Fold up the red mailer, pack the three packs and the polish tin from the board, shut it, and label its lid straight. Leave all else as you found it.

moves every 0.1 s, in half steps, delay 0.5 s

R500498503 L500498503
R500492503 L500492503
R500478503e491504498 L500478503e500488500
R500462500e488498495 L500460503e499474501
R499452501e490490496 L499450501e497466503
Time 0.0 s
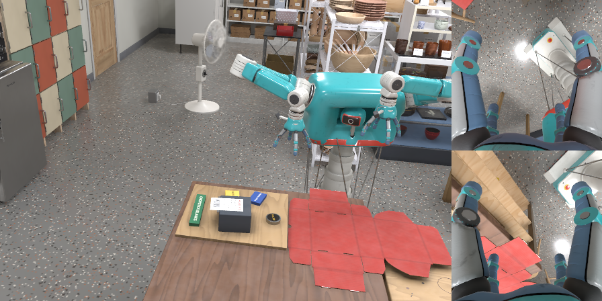C526 R579695667500600500600500503126t500427623i572500623m500572623r428500623e525626713 L662670648500600500400500497126t500573623i573500623m500427623r427500623e730629668

R500450503e491484498 L499450501e496466504
R499454501e494480497 L500454503e497464503
R500454500e496478496 L501456501e500464503
R501456501e496478496 L500458500e499464501
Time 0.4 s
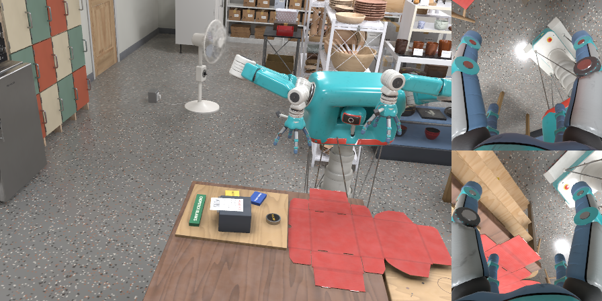C526 R579692667500600500600500503126t500427623i572500623m500572623r428500623e524627713 L662666648500600500400500497126t500573623i573500623m500427623r427500623e730628668

R501460501e496480496 L500460500e499464501
R500468500e495484493 L499468501e500470500
Re495498493 L499482501e501484499
hold
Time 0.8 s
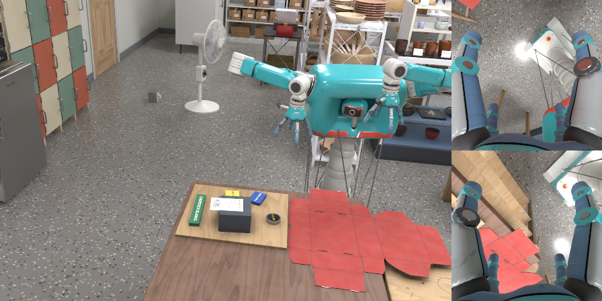C526 R579681667500600500600500503126t500427623i572500623m500572623r428500623e522623712 L662656648500600500400500497126t500573623i573500623m500427623r427500623e729620669

L501498501
hold
R500494503
L500496503
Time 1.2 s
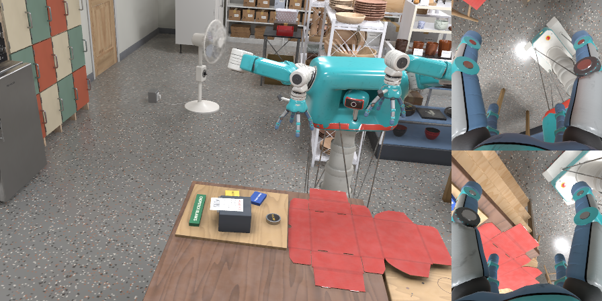C526 R579674667500600500600500503126t500427623i572500623m500572623r428500623e521619711 L662648648500600500400500497126t500573623i573500623m500427623r427500623e729612669

L522514512
L552536526500502500500
L571548535
L574548538500502500500
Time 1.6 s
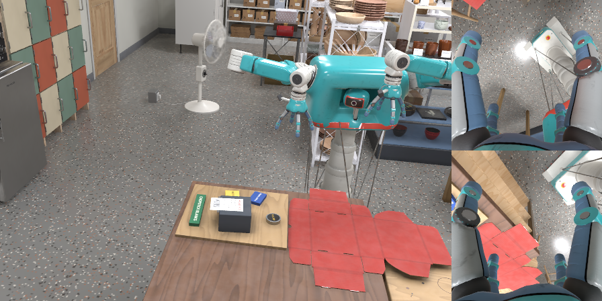C526 R579674667500600500600500503126t500427623i572500623m500572623r428500623e521619710 L663649648500600500400500497126t500573623i573500623m500427623r427500623e729612669

L571550538500504500500
L572550537
L575550537
L572550537500498500500
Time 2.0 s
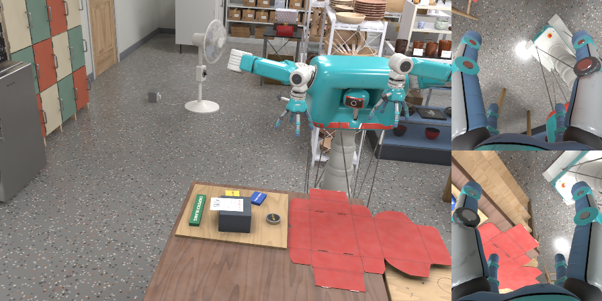C526 R579674667500600500600500503126t500427623i572500623m500572623r428500623e521619711 L670654651500600500400500498126t500573623i573500623m500427623r427500623e736614669

L571550538500496500500
L569550537
L549534526
L519512512
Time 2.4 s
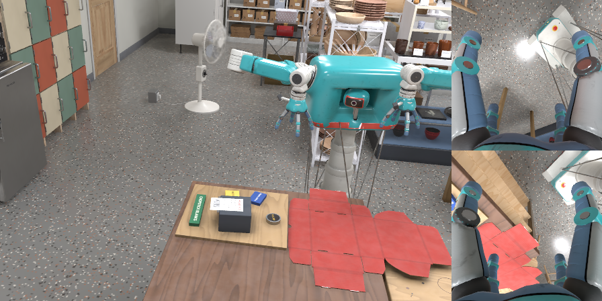C526 R579674667500600500600500503126t500427623i572500623m500572623r428500623e521619711 L686666659500600500400500499126t500573623i573500623m500427623r427500623e754621671

hold
L499496501
hold
R503498503
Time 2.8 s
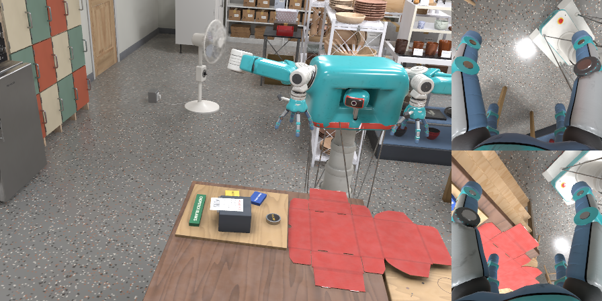C526 R579674667500600500600500503126t500427623i572500623m500572623r428500623e521619711 L701678667500600500400500497126t500573623i573500623m500427623r427500623e771627677

R507498504501498496500
R517498505502496491500
R529500510505494486500
R540500512509492481500
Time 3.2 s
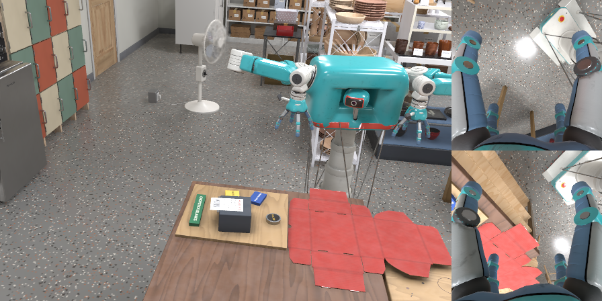C526 R579674667500600500600500503126t500427623i572500623m500572623r428500623e521619711 L702678668500600500400500497126t500573623i573500623m500427623r427500623e773628679

R550498516510490474500
R560494520511490470500
R569490523513490466500
R579484524514490458500e506504484
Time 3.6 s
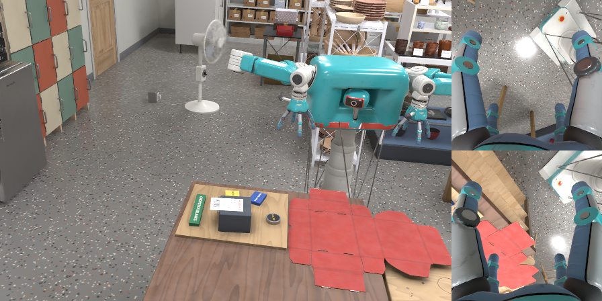C526 R582674668505600501600495505126t500427623i572500623m500572623r428500623e521619710 L702678668500600500400500497126t500573623i573500623m500427623r427500623e773628679

R584476523515492454500e506502484
R590466523515494451500e510502480
R591456522518498448500e509510478
R591446516518502445500e509512478
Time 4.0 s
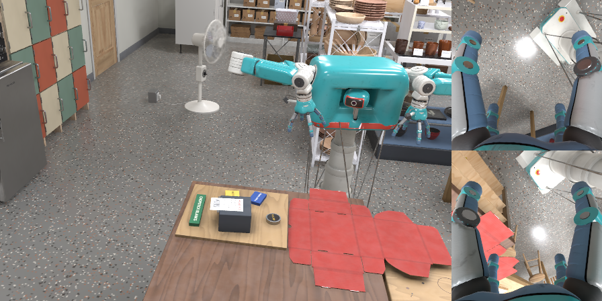C526 R595674672524596511596475511126t500427623i572500623m500572623r428500623e522621708 L702678668500600500400500497126t500573623i573500623m500427623r427500623e773628679

R589440506519508444500e510510477
R586432495519514444500e510510477
R580428484520520445500e510512477
R571430470522526450500e516510474
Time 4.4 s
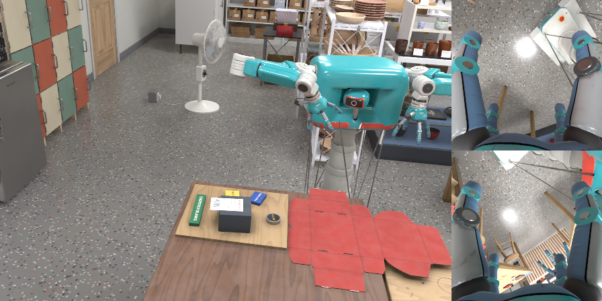C526 R614668677555580523581442511126t500427623i572500623m500572623r428500623e524622704 L702678668500600500400500497126t500573623i573500623m500427623r427500623e773628679

R563436455525532455500e513512474
R553446443525538461500e516514474
R544462432528544469500e515514475
R535480424530548479500e520516472
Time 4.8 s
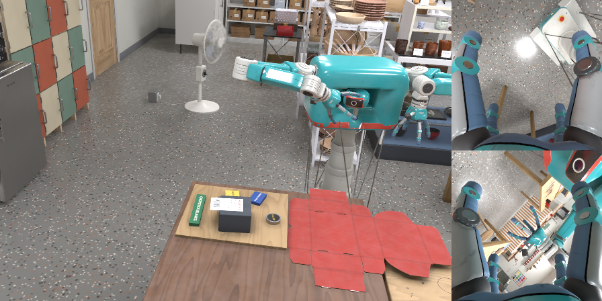C526 R635653677584547527550413496126t500427623i572500623m500572623r428500623e526624698 L702678668500600500400500497126t500573623i573500623m500427623r427500623e773628679

R528502420532548489500e521518471
R518522419531550499500
R510540425527550512500e520514475
R502548436522546523500e522506476
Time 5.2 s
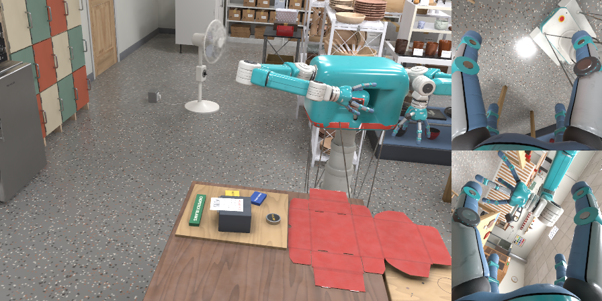C526 R648640665599514509516406470126t500427623i572500623m500572623r428500623e530626692 L702678668500600500400500497126t500573623i573500623m500427623r427500623e773628679

R495552449518538533500e520504478
R489552465516530539500e523506478
R482556481513524545500e522506479
R477558495513518548500e520506481
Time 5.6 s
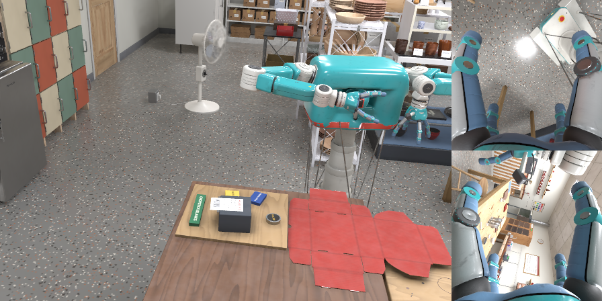C526 R654642646596510475495415447126t500427623i572500623m500572623r428500623e534630686 L702678668500600500400500497126t500573623i573500623m500427623r427500623e773628679

R474556511515510549500e522504482
R470552524518502552500e521498484
R467548535519496550500e519498485
R466542542519490550500e519498485
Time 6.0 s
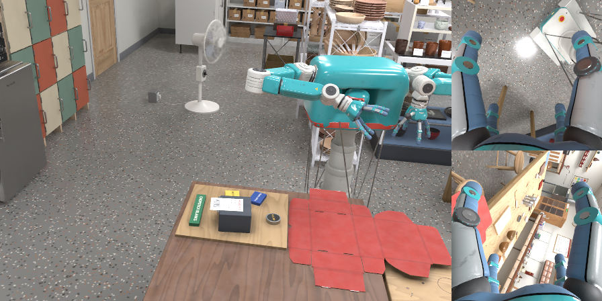C526 R652655636580538454501422437126t500427623i572500623m500572623r428500623e539631681 L702678668500600500400500497126t500573623i573500623m500427623r427500623e773628679

R464534548520486549500e519502485
R464526551522484544500e518502487
R464520551520482540500e519500488
R465512550518480536500e518500489
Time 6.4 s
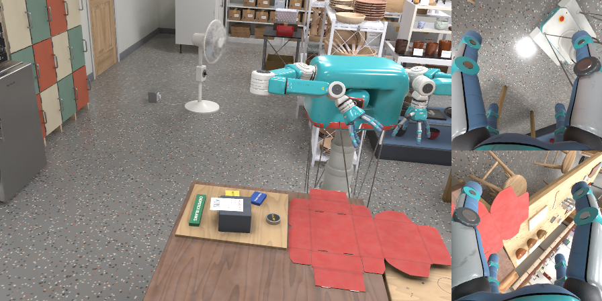C526 R645669639557570457525435428126t500427623i572500623m500572623r428500623e543631677 L702678668500600500400500497126t500573623i573500623m500427623r427500623e773628679

R468506547518480533500e518500489
R471502541517480529500e514502491
R472500537515480525500e515502492
R476496532514484521500e511500494
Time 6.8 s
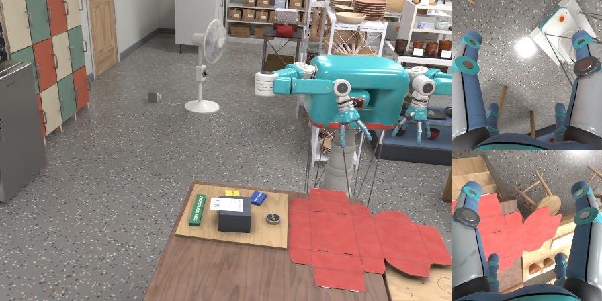C526 R637677650532591474552460424126t500427623i572500623m500572623r428500623e547632674 L702678668500600500400500497126t500573623i573500623m500427623r427500623e773628679

R481494526512486516500e511500494
R485496519510490512500
R491496513506494508500
R495498509503496506500
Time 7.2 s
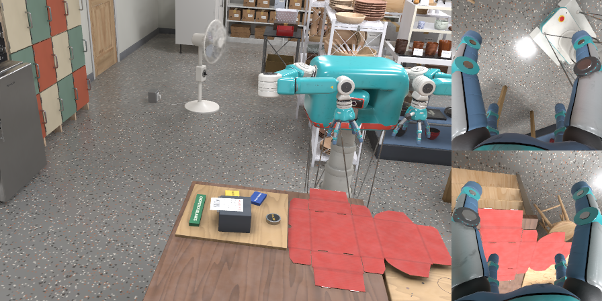C526 R629679659512599490570484430126t500427623i572500623m500572623r428500623e550632672 L702678668500600500400500497126t500573623i573500623m500427623r427500623e773628679

hold
hold
hold
hold
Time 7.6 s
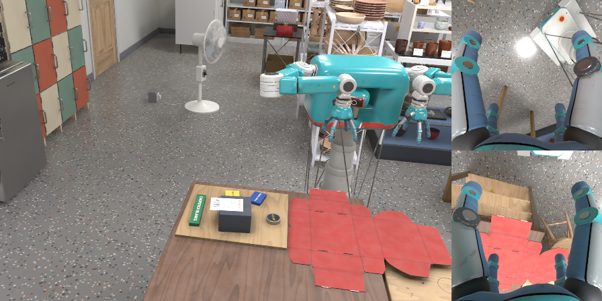C526 R625679665501600499578499437126t500427623i572500623m500572623r428500623e552631671 L702678668500600500400500497126t500573623i573500623m500427623r427500623e773627679

R499496501
R500494503
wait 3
B496500496
B487500487
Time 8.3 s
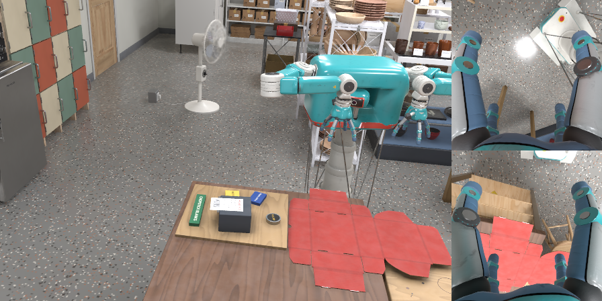C526 R625679665500600500578500438126t500427623i572500623m500572623r428500623e553631671 L702678668500600500400500497126t500573623i573500623m500427623r427500623e773628679

B474501473
R498494509 B462501460
R498496509 L497496506 B452500450
B445500439
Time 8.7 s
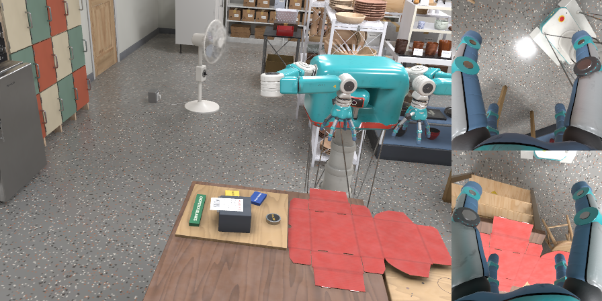C526 R625678665500600500578500438126t500427623i572500623m500572623r428500623e553631671 L702678668500600500400500497126t500573623i573500623m500427623r427500623e773628679

B441499429
R499496501 B439499424
L500498500 B440498419
B445497420
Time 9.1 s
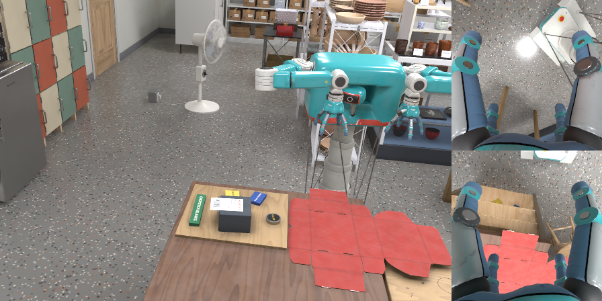C526 R619678682500600500573500432126t500427623i572500623m500572623r428500623e549631689 L697678678500600500400500505126t500573623i573500623m500427623r427500623e769628683

B453496425
R500500497 B463495432
B475495443
B488494456
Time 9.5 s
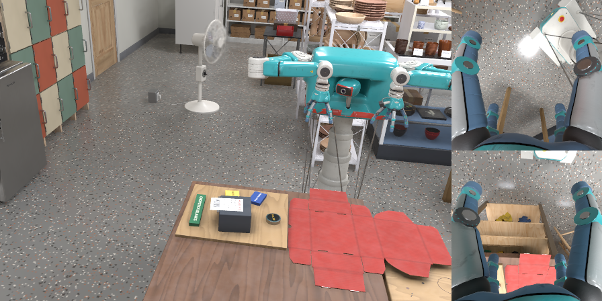C526 R612678715500600500562500422126t500427623i572500623m500572623r428500623e543631731 L688678699500600500402500520126t500573623i573500623m500427623r427500623e761628693

L500500497 B503493467
B517493473
R498500496 B530493475
B542493476
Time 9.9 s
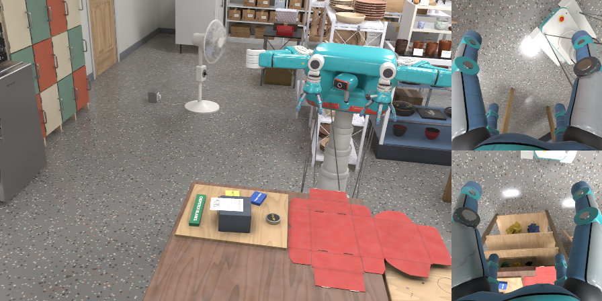C526 R608678741500600500552500415126t500427623i572500623m500572623r428500623e542631768 L681678715500600500405500532126t500573623i573500623m500427623r427500623e753628700

L500498497 B551493469
B558492461
B562492457
B563491458
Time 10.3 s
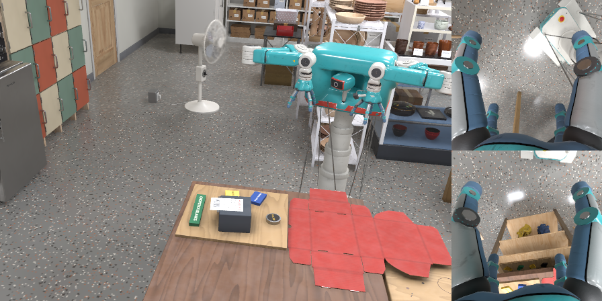C526 R598678746500600500540500408126t500427623i572500623m500572623r428500623e538631784 L668678712500600500410500544126t500573623i573500623m500427623r427500623e738628691

B560490462
B554489469
B545488480
B535487492
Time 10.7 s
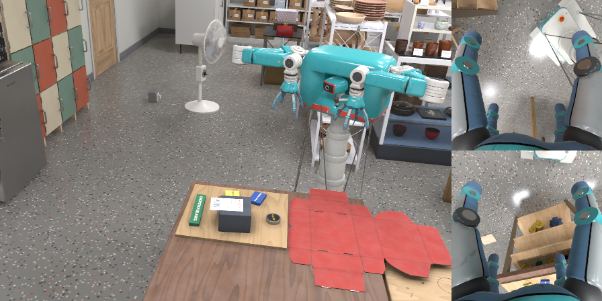C526 R579678738500600500525500403126t500427623i572500623m500572623r428500623e526631785 L642678693500600500419500558126t500573623i573500623m500427623r427500623e710628663

R506496503 L507496504 B522486505
hold
hold
hold
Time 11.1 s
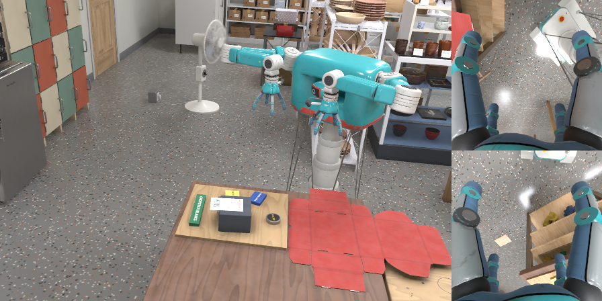C526 R557678732500600500508500400126t500427623i572500623m500572623r428500623e514631789 L612678677500600500430500572126t500573623i573500623m500427623r427500623e672628635

hold
hold
R503496500
hold
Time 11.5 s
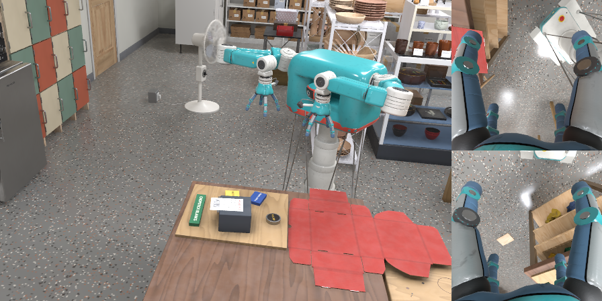C526 R552678728500600500507500400126t500427623i572500623m500572623r428500623e508631786 L607678672500600500431500572126t500573623i573500623m500427623r427500623e662628627

hold
hold
hold
B501500502
